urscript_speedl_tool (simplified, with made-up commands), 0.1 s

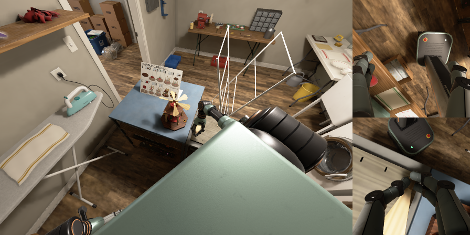R 152 800 406, -15 89 -43, -98 -20 -6, 1, tips 0 -10 145, 12 6 146, -12 9 147. L -309 673 -91, -4 100 -2, 81 4 59, 126, tips 0 75 145, 12 -74 147, -12 -74 147. Base. Camera 1684, 0 82 57, 100 0 0

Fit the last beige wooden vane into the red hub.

right: speedl(in_tool([0.000, 0.040, -0.065, 0.16, -0.20, 0.50]), a=5)
right: rq_move(255)
right: set_thumb([0.000, 0.000, 0.000])
right: set_index([0.000, 0.000, 0.000])
right: set_middle([0.000, 0.000, 0.000])
left: speedl(in_tool([0.000, 0.000, 0.000, 0.00, 0.00, 0.00]), a=5)
left: rq_move(0)
left: set_thumb([0.000, 0.000, 0.000])
left: set_index([0.000, 0.000, 0.000])
left: set_middle([0.000, 0.000, 0.000])
set_base([0.000, 0.000, 0.00])
